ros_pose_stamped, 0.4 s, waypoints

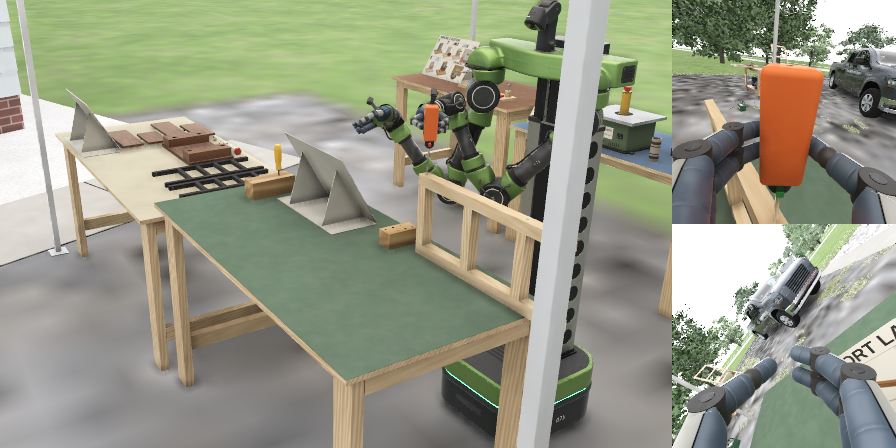R 533 -337 1169, 97 22 -6, 11 -70 -71, 12, tips 0 -15 146, 12 14 147, -12 14 147. L 492 -18 1224, 63 77 -10, 78 -63 1, 35, tips 0 26 144, 12 -26 146, -12 -26 146. Base. Camera 1955 1692 1815, -51 -77 -38, -84 55 0
right_pose: {position: {x: 0.5334, y: -0.3373, z: 1.1688}, orientation: {x: -0.699, y: 0.207, z: -0.599, w: 0.331}}
right_gripper: {position: 0.0123}
right_thumb: {thumb_x: 0.0000, thumb_y: -0.0152, thumb_z: 0.1456}
right_index: {index_x: 0.0115, index_y: 0.0143, index_z: 0.1467}
right_middle: {middle_x: -0.0115, middle_y: 0.0142, middle_z: 0.1467}
left_pose: {position: {x: 0.4917, y: -0.0178, z: 1.2242}, orientation: {x: -0.669, y: -0.324, z: -0.606, w: 0.284}}
left_gripper: {position: 0.0351}
left_thumb: {thumb_x: 0.0000, thumb_y: 0.0262, thumb_z: 0.1441}
left_index: {index_x: 0.0115, index_y: -0.0262, index_z: 0.1458}
left_middle: {middle_x: -0.0115, middle_y: -0.0259, middle_z: 0.1456}
base: {forward: 0.0000, left: 0.0000, turn_left: 0.000}

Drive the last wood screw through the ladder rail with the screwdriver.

right_pose: {position: {x: 0.5346, y: -0.3373, z: 1.1681}, orientation: {x: -0.699, y: 0.207, z: -0.599, w: 0.331}}
right_gripper: {position: 0.0128}
right_thumb: {thumb_x: 0.0000, thumb_y: -0.0153, thumb_z: 0.1456}
right_index: {index_x: 0.0115, index_y: 0.0148, index_z: 0.1468}
right_middle: {middle_x: -0.0115, middle_y: 0.0147, middle_z: 0.1471}
left_pose: {position: {x: 0.4933, y: -0.0184, z: 1.2132}, orientation: {x: -0.676, y: -0.317, z: -0.603, w: 0.280}}
left_gripper: {position: 0.0205}
left_thumb: {thumb_x: 0.0000, thumb_y: -0.0096, thumb_z: 0.1259}
left_index: {index_x: 0.0115, index_y: 0.0030, index_z: 0.1347}
left_middle: {middle_x: -0.0115, middle_y: 0.0023, middle_z: 0.1352}
base: {forward: 0.0001, left: 0.0003, turn_left: 0.000}
